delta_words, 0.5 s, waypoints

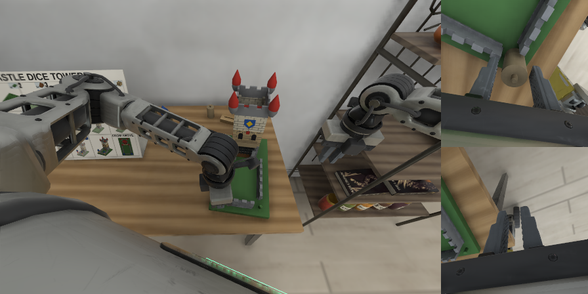R 304 393 261, 0 100 0, 99 -1 -15, 18. L -4 457 176, 0 100 1, 12 1 -99, 44. Base. Head 20 53. Camera 525, 0 79 61, 100 0 0

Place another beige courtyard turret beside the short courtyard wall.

R right 0 L left 4 up 28 away 8 ccw 1 B500500500 E499500
